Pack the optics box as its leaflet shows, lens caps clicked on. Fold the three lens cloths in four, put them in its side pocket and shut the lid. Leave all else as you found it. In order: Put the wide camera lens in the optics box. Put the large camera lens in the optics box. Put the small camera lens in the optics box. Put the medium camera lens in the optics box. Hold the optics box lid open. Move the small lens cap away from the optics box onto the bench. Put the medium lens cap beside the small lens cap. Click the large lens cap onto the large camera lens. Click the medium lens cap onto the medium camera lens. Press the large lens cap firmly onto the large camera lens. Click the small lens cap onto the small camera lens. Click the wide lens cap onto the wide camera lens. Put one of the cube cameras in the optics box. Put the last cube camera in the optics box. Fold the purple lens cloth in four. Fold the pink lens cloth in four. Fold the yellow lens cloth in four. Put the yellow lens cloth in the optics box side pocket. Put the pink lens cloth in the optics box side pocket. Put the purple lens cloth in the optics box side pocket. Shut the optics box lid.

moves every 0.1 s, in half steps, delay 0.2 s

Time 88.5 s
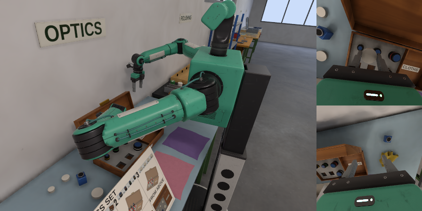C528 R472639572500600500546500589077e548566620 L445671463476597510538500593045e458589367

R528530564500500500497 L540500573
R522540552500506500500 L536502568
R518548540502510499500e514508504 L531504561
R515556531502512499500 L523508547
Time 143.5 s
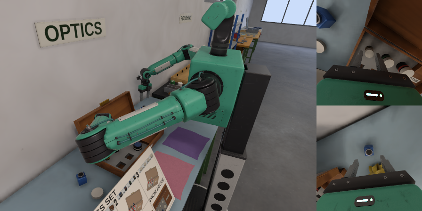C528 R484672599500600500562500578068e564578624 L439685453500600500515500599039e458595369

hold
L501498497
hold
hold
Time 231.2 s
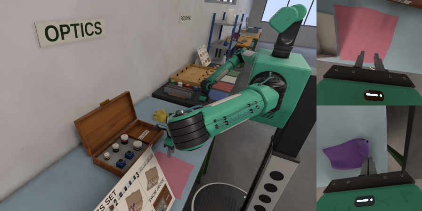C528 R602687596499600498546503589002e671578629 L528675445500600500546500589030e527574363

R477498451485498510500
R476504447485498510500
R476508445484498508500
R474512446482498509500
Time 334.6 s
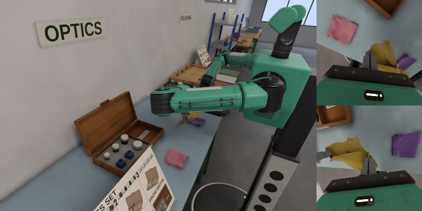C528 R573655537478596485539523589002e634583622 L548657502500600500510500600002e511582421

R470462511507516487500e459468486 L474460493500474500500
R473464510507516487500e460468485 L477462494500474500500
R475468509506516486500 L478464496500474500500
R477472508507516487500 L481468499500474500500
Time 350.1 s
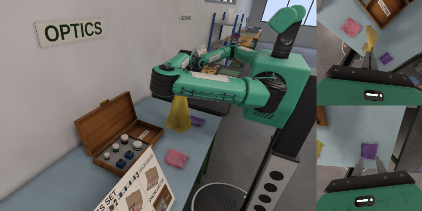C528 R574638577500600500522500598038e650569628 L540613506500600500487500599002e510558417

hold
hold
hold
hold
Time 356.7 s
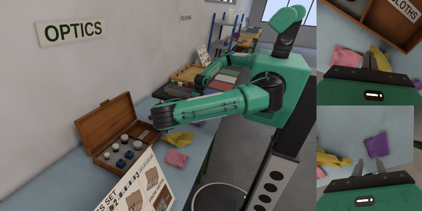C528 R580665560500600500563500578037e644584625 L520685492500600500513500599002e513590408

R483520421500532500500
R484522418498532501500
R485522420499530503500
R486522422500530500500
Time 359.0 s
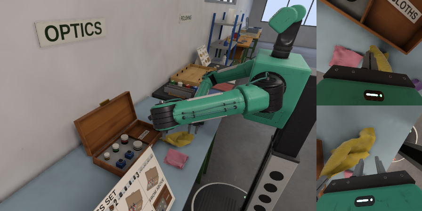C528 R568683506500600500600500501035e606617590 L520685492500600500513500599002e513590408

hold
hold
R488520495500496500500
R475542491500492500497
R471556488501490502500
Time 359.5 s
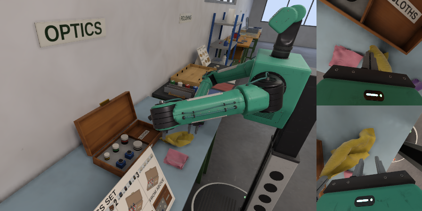C528 R568683506500600500600500501035e606617590 L520685492500600500513500599002e513590408

R473560487499492503500
R483552493
R495540498500498500500
R500528500
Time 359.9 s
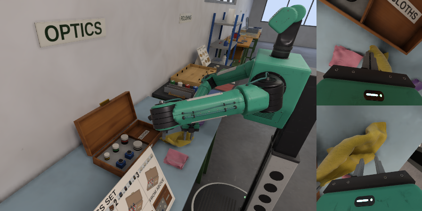C528 R561696504500600500600500507032e604621584 L520685492500600500513500599002e513590408

R502518499
R502508499
hold
hold
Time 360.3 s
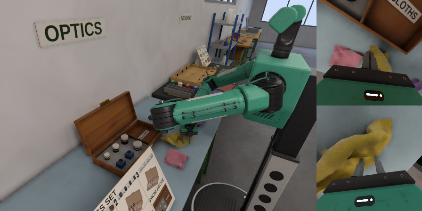C528 R561701504500600500600500508032e604624582 L520685492500600500513500599002e513590408

R500504500500500500494
R497504499500500500490
R496502500
R496502500500500500492
R494504501
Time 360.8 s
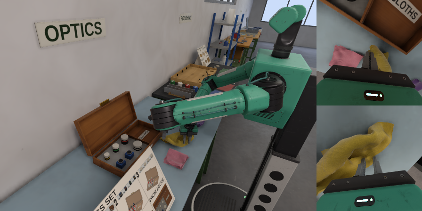C528 R560701503500600500600500508022e604624582 L520685492500600500513500599002e513590408

R496504500500500500495
R496502500
R496502500500500500496
R496504500
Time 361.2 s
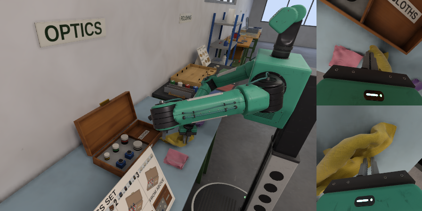C528 R559701503500600500600500508011e603623581 L520685492500600500513500599002e513590408

R496504502
hold
R498504501
hold
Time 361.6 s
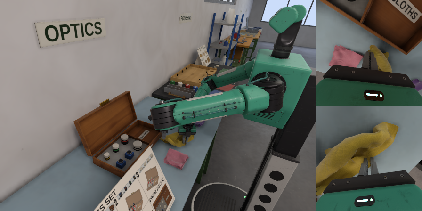C528 R558701503500600500600500508008e603623581 L520685492500600500513500599002e513590408

hold
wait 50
R503498501
R503490501
R504482503
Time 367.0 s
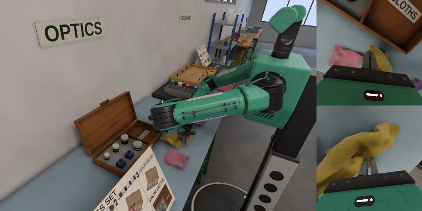C528 R557701503500600500600500508008e602623580 L520685492500600500513500599002e513590408

R505472502
R508460503500500500495
R511452503
R513452502
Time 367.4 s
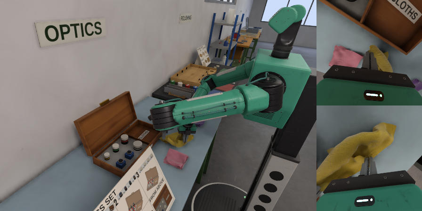C528 R557698503500600500600500508003e602622582 L520685492500600500513500599002e513590408

R511458503
R505474502
hold
hold
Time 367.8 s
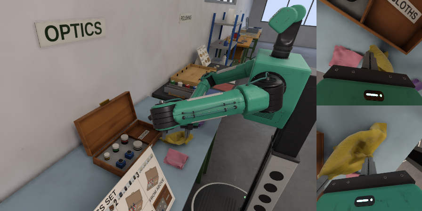C528 R559688504500600500600500508002e601618585 L520685492500600500513500599002e513590408

R504500500
hold
hold
hold
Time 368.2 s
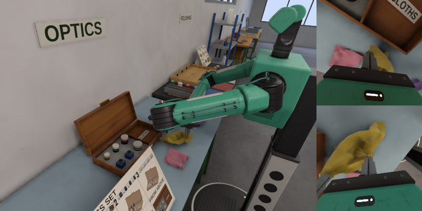C528 R559687504500600500600500508002e601617585 L520685492500600500513500599002e513590408

R501486511500490500500 L506486503500498500500
R500470522500482500500 L510472506
R502460530500478500500 L513462507500496500500
R503456532500478500500 L515458508498494501500
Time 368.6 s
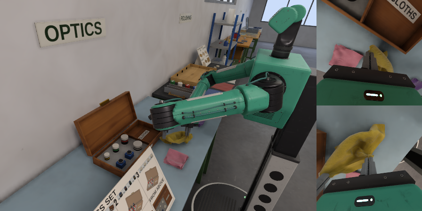C528 R559685506500600500599500513002e601616586 L520683492500600500512499599002e513590408

R502452538500478500500 L516452509498494501500e494474510
R503448539500476500500 L516448509500494500500
R502442542500476500500 L517442511500494500500
R501438545500478500500 L517440511500492500500
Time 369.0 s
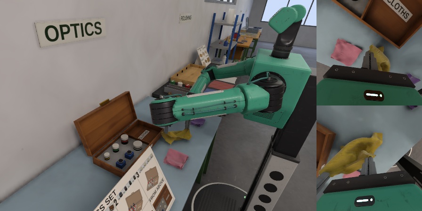C528 R559675513500600500595500530002e602608593 L523674494500600500508500600002e512585408

R502436546500478500500 L520438512500492500500
R502436546500478500500 L520438512499492498500
R499434546500478500500 L518436513500490500500
R498436544502478499500 L520438512500490500500
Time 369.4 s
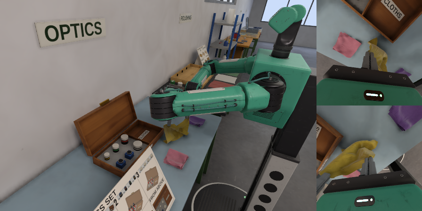C528 R559662523500600500589500546002e606598602 L527661497500600500502500600002e511579409

R499436541502478499500 L520438512500490500500
R498438539500478500500 L517440511500490500500
R499442537500476500500 L517442511500490500500e498470513
R497446533502476499500 L518448509499488498500e499472514
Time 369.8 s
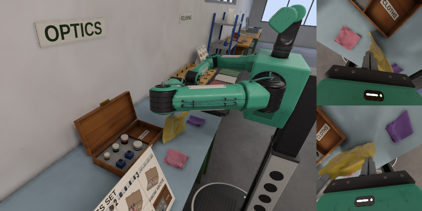C528 R558648533500600500580500560002e610588608 L530647500500600500494500600002e510574411

R497450529502478499500 L516452509500488500500
R497454524500478500500 L513456507500488500500
R496460518500478500500 L510460506500488500500
R498468513501480502500 L510468506500488500500
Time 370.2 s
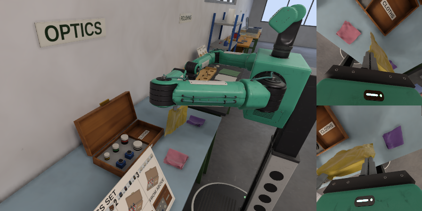C528 R557636540500600500568500574002e614580613 L534636502500600500485500599002e510567413

R499480507501488502500 L508482503500492500500
R501492502500496500500
hold
hold
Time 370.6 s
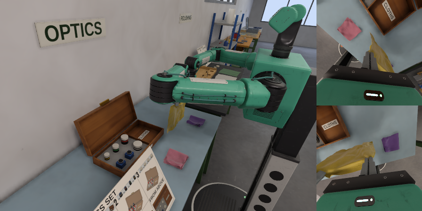C528 R557631543500600500558500581002e615576614 L535631503500600500478500598002e510564414

hold
L502498499
hold
hold
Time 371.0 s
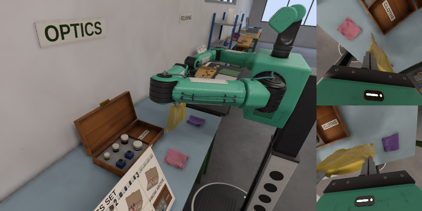C528 R556631543500600500558500581002e615576614 L535631503500600500478500598002e510564414

hold
hold
hold
hold
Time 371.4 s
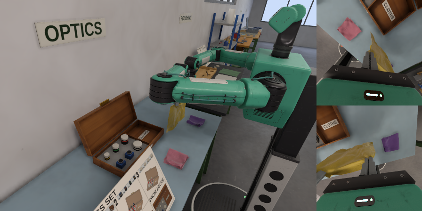C528 R557631543500600500558500581002e615576614 L535631503500600500478500598002e510564414

hold
hold
hold
hold
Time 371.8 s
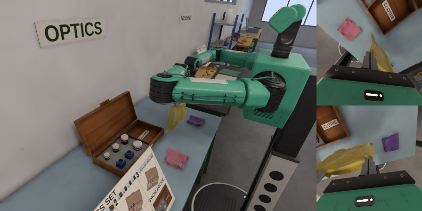C528 R557631543500600500558500581002e615576614 L535631503500600500478500598002e510564414

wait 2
R517508489 L518506491500498500500
R534516480 L535512481500496500500
R550522474 L550518474498496501500
R558524469 L556520468498496501500
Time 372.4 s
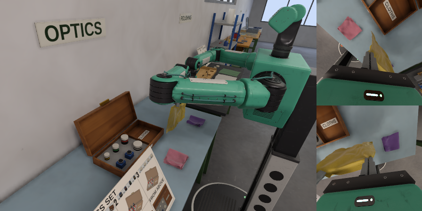C528 R559632541500600500558500581002e616576614 L537632502500600500477500597002e510565414

R562528467 L562524467500496500500
R565532465 L567526465e499512498
R567532465e504524498 L568526462500496500500
R569530464e500518496 L567526465500496500500
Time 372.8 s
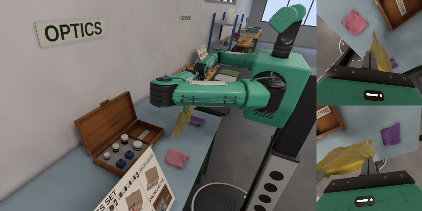C528 R571638535500600500558500581002e617580615 L550637495500600500475500597002e510568413

R565528465 L564526466499496498500
R558528469 L558524469499496498500
R550522474 L550518474500496500500
R539518479 L539514479
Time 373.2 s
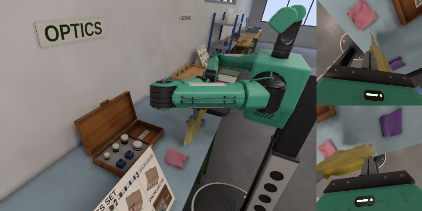C528 R586645527500600500558500581002e618586614 L564643488500600500472500596002e510571414

R523510488 L523508488500498500500
R509504495 L509502495
R504506498 L502506499
R502512499 L500512500
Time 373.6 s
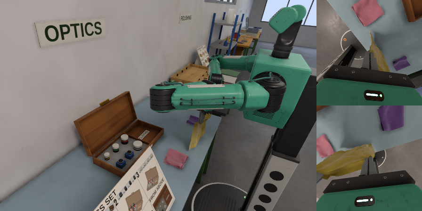C528 R593648524500600500558500581002e617590613 L571646484500600500470500595002e510575416

R495514503 L493516504
R484516508 L484518508
R473518514 L473520514
R463520520 L463520520
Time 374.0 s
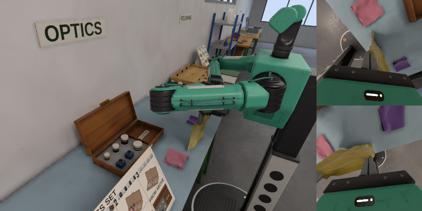C528 R591651524500600500558500581002e618592613 L570649485500600500470500595002e510577416

R458522522 L456524523
R456526523 L454530524
R454532524 L456534523
R454536524 L456538523
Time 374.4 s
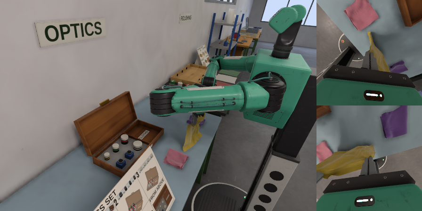C528 R583656529500600500558500581002e619592613 L561654490500600500470500595002e511579415

R454538524 L454542524
R454542524 L457546525
R456544523 L458546524
R458544522 L456546523
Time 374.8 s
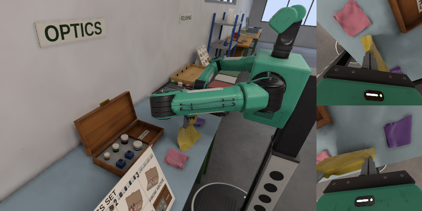C528 R572665534500600500558500581002e619594613 L550664495500600500470500595002e511582415

R458544522 L458546522
R458544522 L458546522e503516519
R459542521 L459546521
R463540520 L461544521
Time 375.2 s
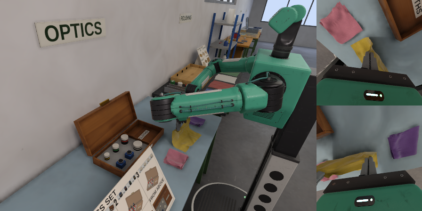C528 R562675540500600500558500581002e618598611 L540675500500600500470500595002e512587417

R466536518 L466538518
R470530516 L470530516
R473522514 L475524513
R481516510 L481518512
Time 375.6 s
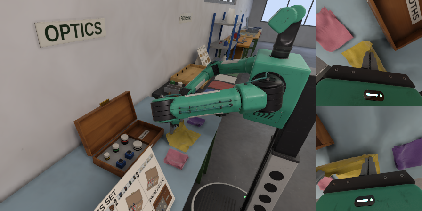C528 R554684544500600500558500581002e616601608 L532684505500600500470500595002e513591421

R489508506 L489510506
hold
hold
hold
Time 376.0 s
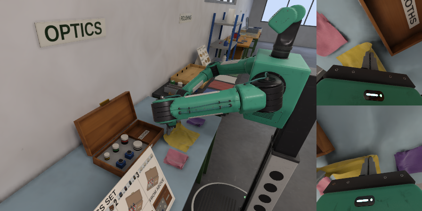C528 R550688546500600500558500581002e614603606 L528688507500600500470500595002e514593424

L502498499
hold
R504498498
R511494492498502496500 L511494494498500496500
R522492486496502493500 L519492488496500493500
R534490478494504489500 L528490481494502489500
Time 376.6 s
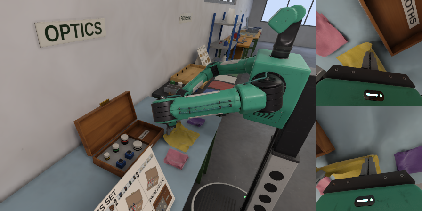C528 R550688546500600500558500581002e614603606 L528688507500600500470500595002e514593424

R544490472494504485500 L537488476493502486500
R552492466493504483500 L544490472492502484500
R556496464492504484500 L546496471492502484500
R557504463492504484500 L548504470492502484500
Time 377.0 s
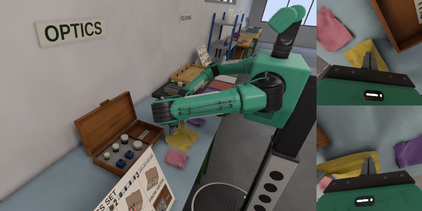C528 R557686542508600496561498580002e615603606 L533686503508600496471506596002e513593422

R556510464493504486500 L548510470493502486500
R552516466495504487500 L544516472493500488500
R549522469496506488500 L541522474494500489500
R542526473496506488500 L535526477496502488500
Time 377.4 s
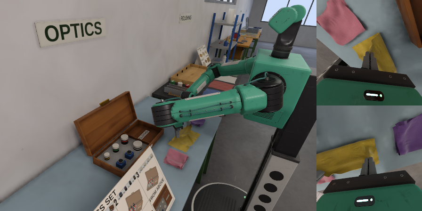C528 R569687534519598490563496578002e617606606 L544687497519598490474515595002e514596420

R534528478495504491500 L529526482497502490500e505516502
R525528482497504495500 L520528487
R519526488501504497500 L514526493500502500500
R512522493502504499500 L511522494500502500500
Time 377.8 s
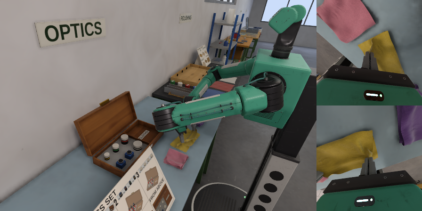C528 R578692528527595486565493575002e618611604 L551692492527595486476520595002e515600419

R507518496 L506518494
R504510498501502502500 L503510496
R502502499 L502502499
hold
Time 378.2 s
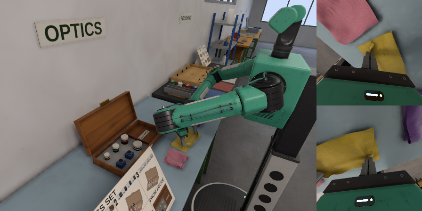C528 R580698526528595486567491574002e619614603 L553698491528595486477521595002e516603419

hold
R502504499513500507500 L502502499499502512500
R503508501525498516519e478494489 L502508499501502524519
R507508505524498524500e489492497 L504510491506502528500
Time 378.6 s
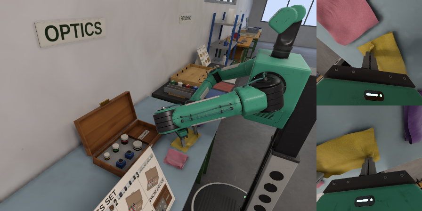C528 R580698526526596487568491573002e619615603 L553698491526595486477521595002e516603419

R515506510516498526530 L506506481511502526528
R518502513509500522500 L508502476513500520500
R519496515505500518500 L508498477513500516500
R513488511501500511500 L507490483508500511500
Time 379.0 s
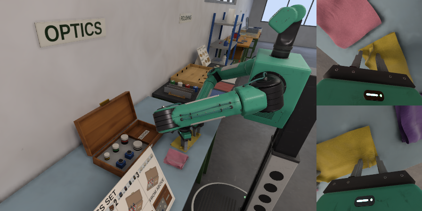C528 R582700528510600502568492573041e618614603 L554700488507599491476510596042e516602419

R507478510498498505500 L503480492505502504500
R506462520499494503500 L495470503503516501500
R510448536498490501500 L491462509502530499500
R513446550498488501500 L489466510502534499500
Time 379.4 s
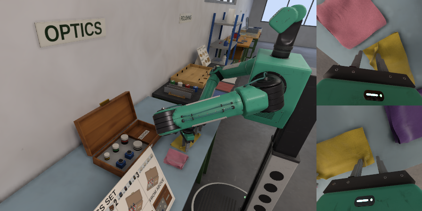C528 R585697531502600502568497573041e623612607 L555697485501600497477503597042e516601414

R517450561500488500500 L489474510502536499500
R518456568500488500500 L489480510502536499500
R519460574498488501500 L488486511503538501500
R519468574498488501500 L488492511503536501500
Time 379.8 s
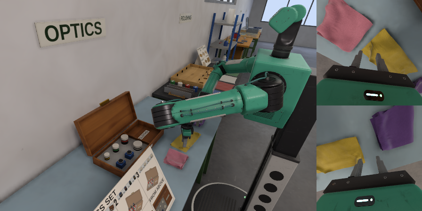C528 R587686543501600502561498579041e630602615 L552691488501600498504502600042e514594415

R519476574500488500500 L488494511500536500500e494478519
R517482570500488500500 L488498511500536500500e495480521
R514488565500488500497 L487504509503536501497e497486515
R512494553500490500500 L489506508504536500500
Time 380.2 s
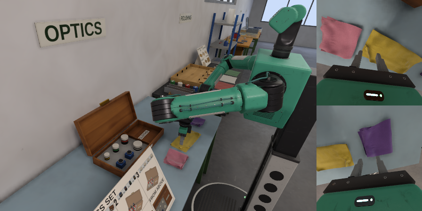C528 R591679560501600501554499584041e645592624 L549689491500600499532501595042e513590418

R511494542501490502497 L489508508502534499500
R507496521 L494504506500520500500
R503498505500498500500 L500500500
hold
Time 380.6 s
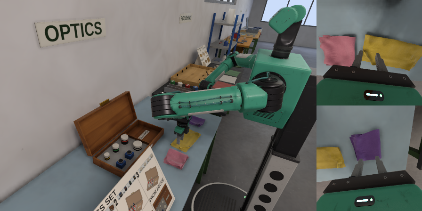C528 R593678571500600500547500588038e656586627 L546691493501600500555499584039e512587421

hold
hold
hold
R496500484500502500500 L507500501498486501494
R490502469500506500500 L513500502496470502487
